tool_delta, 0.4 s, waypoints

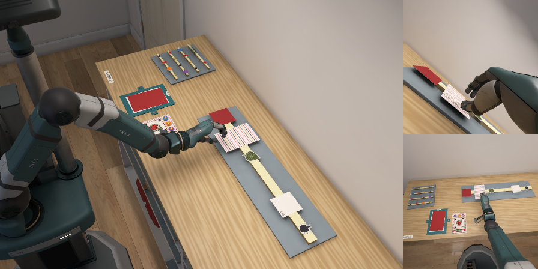R 60 1001 929, 63 72 29, 65 -69 31, 19, tips 15 30 124, 21 64 125, 4 64 125. Base. Camera 1063, 0 73 68, 100 0 0

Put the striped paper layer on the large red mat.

R502490528496500500499t500500500i500499500m500500500 B500500500
